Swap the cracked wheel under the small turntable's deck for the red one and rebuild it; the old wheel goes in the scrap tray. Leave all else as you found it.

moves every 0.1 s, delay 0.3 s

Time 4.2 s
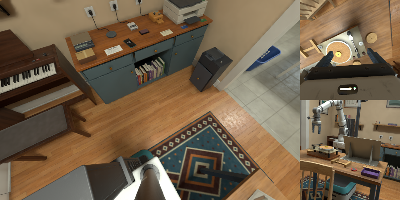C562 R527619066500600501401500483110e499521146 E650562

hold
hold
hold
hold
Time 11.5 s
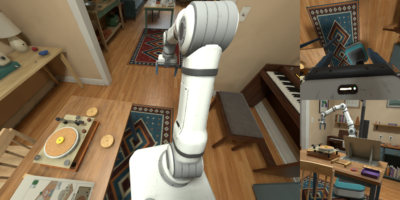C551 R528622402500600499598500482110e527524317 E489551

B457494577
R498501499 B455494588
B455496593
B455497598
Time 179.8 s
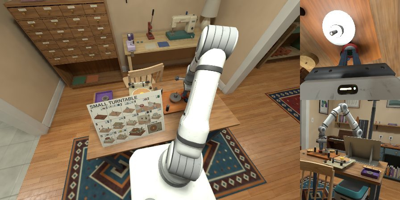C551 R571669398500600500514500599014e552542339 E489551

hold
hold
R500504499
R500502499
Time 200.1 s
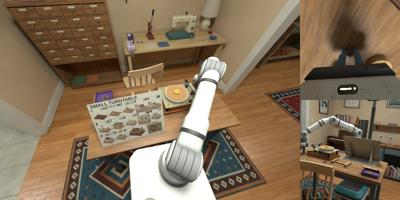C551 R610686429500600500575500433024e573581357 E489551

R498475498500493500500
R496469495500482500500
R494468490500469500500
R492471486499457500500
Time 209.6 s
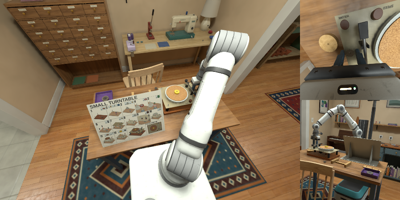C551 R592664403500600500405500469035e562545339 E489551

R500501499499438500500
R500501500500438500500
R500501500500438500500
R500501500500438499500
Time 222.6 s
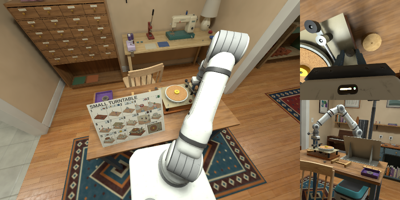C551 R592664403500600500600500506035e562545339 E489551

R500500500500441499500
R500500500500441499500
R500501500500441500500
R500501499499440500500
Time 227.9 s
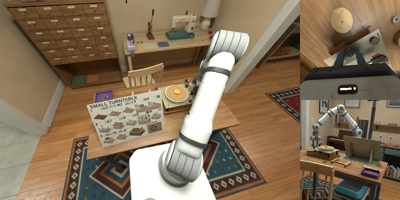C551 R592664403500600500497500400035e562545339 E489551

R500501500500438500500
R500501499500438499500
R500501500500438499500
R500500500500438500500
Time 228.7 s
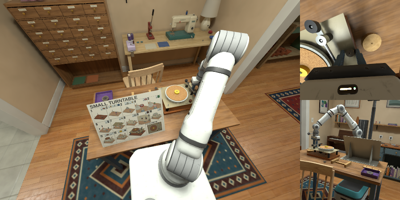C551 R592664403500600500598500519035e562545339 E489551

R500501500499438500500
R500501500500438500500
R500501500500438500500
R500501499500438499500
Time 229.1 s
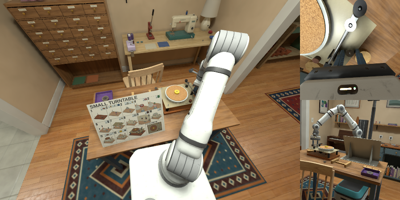C551 R592664403500600500546500589035e562546339 E489551

R500501500500438499500
R500501500500442500482
R500501500500463500500
R500501500500486500500
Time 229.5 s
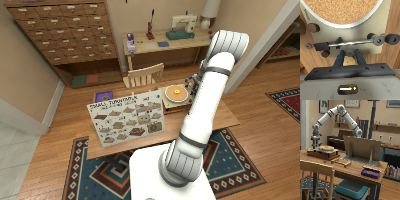C551 R592664403500600500470500595035e562546339 E489551

hold
R500501500500500500500
hold
R500501500500504500500
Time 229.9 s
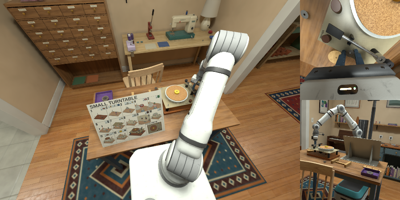C551 R592664403500600500424500565025e562545339 E489551

R500501500500525500490
R500501500500548501500
R500501500501560501500
R500501500501562500500
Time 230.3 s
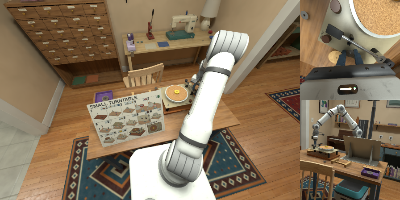C551 R592664403500600500434500575025e562546339 E489551

R500501500500562500500
R500501500500562500500
R500501500500562500500
R500501500501562500500
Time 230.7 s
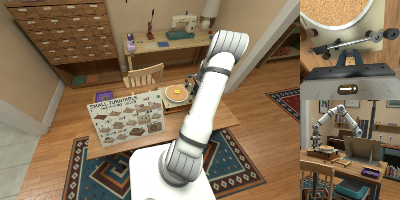C551 R592664403500600500515500599024e562546339 E489551

R500501500501562500500
R500501500501562500500
R500501500501562500500
R500501500501563500500
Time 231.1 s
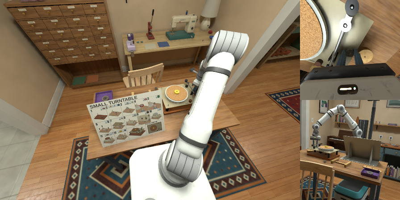C551 R592664403500600500581500559024e562546339 E489551

R500501500500563501500
R500501500500562501500
R500501500501562501500
R500501500501562500500
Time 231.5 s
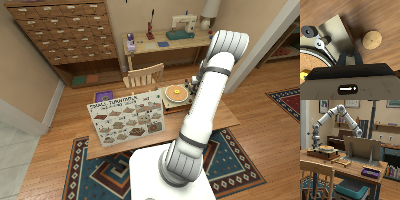C551 R592664403500600500593500463024e562546339 E489551

R500501500501562500500
R500501500501562501500
R500501500501563500500
R500501500501559500500
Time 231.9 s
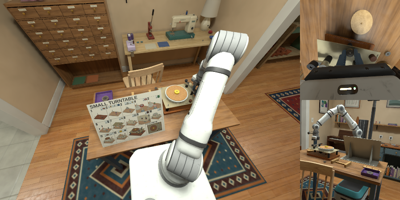C551 R592664403500600499529499404024e562546339 E489551

R500501500501537500500
R500501500501514500500
hold
hold
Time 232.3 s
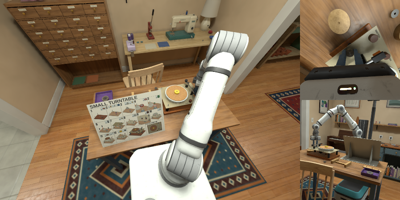C551 R592665403500600499455499411024e562546339 E489551

R500501500501523500500
R500501500501546500500
R500501500501557500500
R500501500501554500500
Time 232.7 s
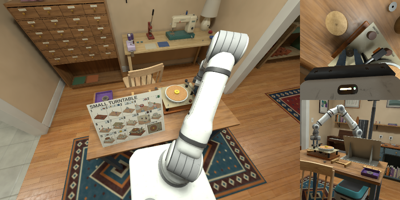C551 R592665403500600500443500418024e562546339 E489551

R500501500501535500500
hold
R500501500500504500500
hold
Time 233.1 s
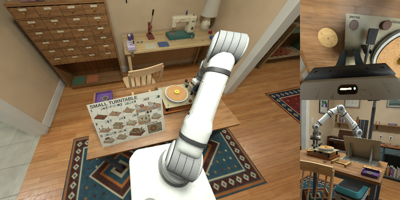C551 R592665403500600500405500469024e562546339 E489551

hold
R500501500500501500511
hold
hold
hold
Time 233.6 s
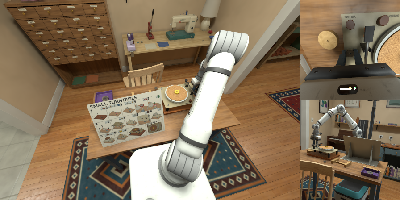C551 R592665403500600500403500474024e562546339 E489551

hold
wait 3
R500499500
R500491500
R500482500
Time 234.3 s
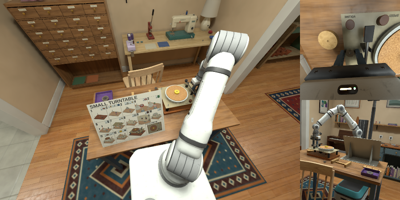C551 R592665403500600500403500475035e562546339 E489551

R500472499
R500468498500499500500
R501470493500491500500
R502478487500482500500
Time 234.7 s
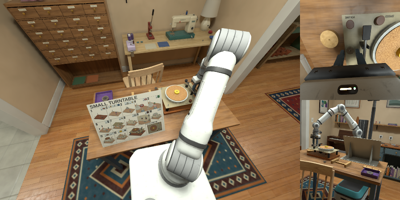C551 R592657403500600500403500475035e560542336 E489551

R504491479499470500500
R506502473499461500500
R507509468500453500500
R507512464500447500500
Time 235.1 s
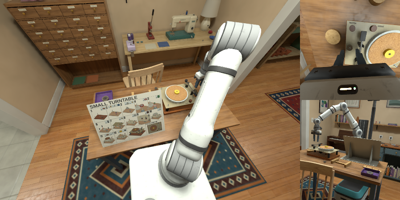C551 R593648398500600500412500452035e559536329 E489551

R507514462500444499500
R507515462499443499500
R507514462499443499500
R507514462499444500500
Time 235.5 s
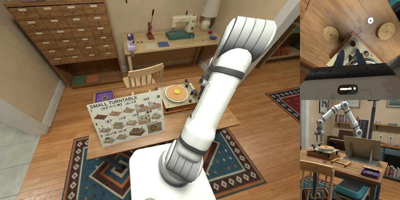C551 R596652383500600501467501405035e560532323 E489551

R507514462499444500500
R507516462499444500500
R507521466500448500500
R506526470500456500500
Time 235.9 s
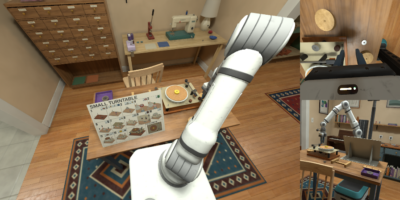C551 R598658367500600500546500411035e562530317 E489551

R504530479499468499500
R502531487499480499500
R501527494500490500500
R501520498500496500500
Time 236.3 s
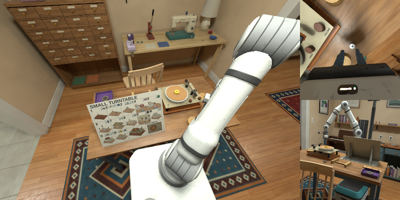C551 R600667355500600500590500456035e567531316 E489551

R500511499
hold
R500501500
hold
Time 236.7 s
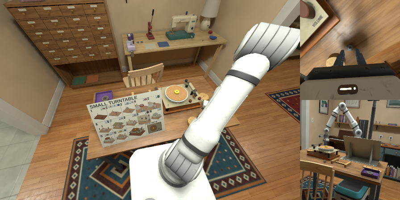C551 R601676353500600500594500465035e571536320 E489551

hold
R500507500
R500514500
R500519501
R500520501
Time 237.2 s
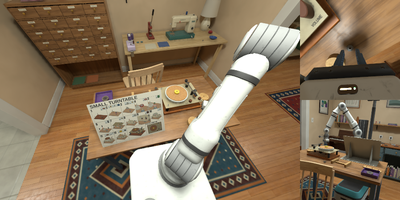C551 R601676353500600500594500465035e572536320 E489551

R500518500
R500513500
R501507500
hold
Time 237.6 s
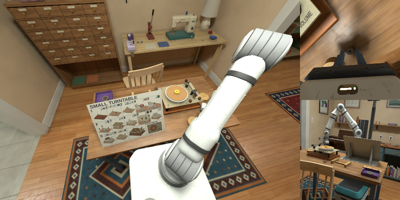C551 R601684353500600500594500465035e575541325 E489551

hold
hold
R499501500500500500465
hold
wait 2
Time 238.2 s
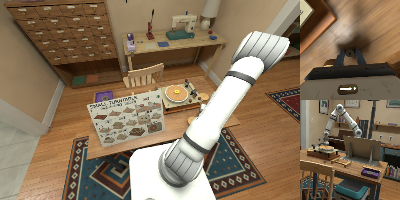C551 R601685353500600500594500465035e576542325 E489551

hold
hold
R500496500
R499488500500499500500
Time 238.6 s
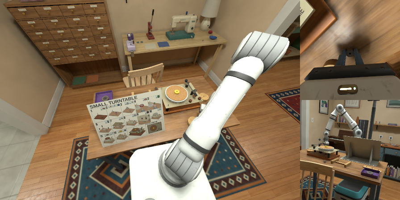C551 R601685353500600500594500465025e576542325 E489551

R495481501500493500500
R488479502500485500500
R480480504500473500500
R471480506500462500500
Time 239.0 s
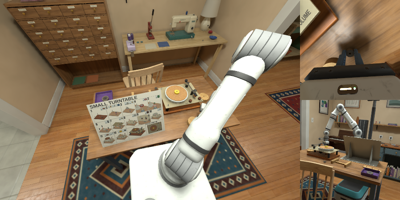C551 R600681354500600500595500468025e573539323 E489551

R464478508500453500500
R459476509499447500500
R457474509500444500500
R456473509500443500500
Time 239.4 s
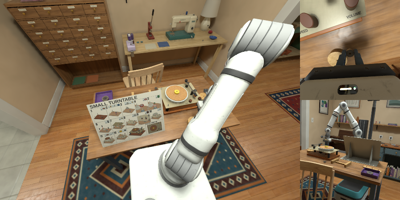C551 R589672356500600500598500519025e563532319 E489551

R456473509500443500500
R456474509499443500500
R457474509499442501500
R457474509500442501500
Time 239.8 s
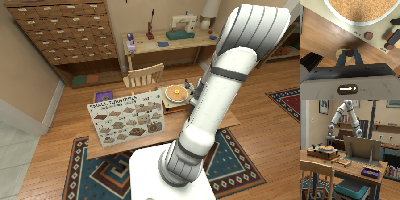C551 R571660360501600500553499585025e549524313 E489551

R457473509500443501500
R456474509500443500500
R460476509500447500500
R465479508500454500500
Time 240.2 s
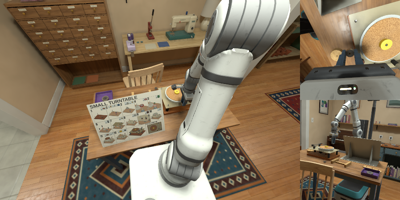C551 R553649364500600500473500596025e538520305 E489551

R473486506500464501500
R479496505500473501500
R487508504500483501500
R494520502500492500500
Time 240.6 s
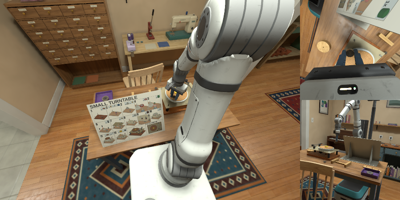C551 R538640368501600500419500558025e533518300 E489551

R499525501
R500522500
R500515500500500500500
hold
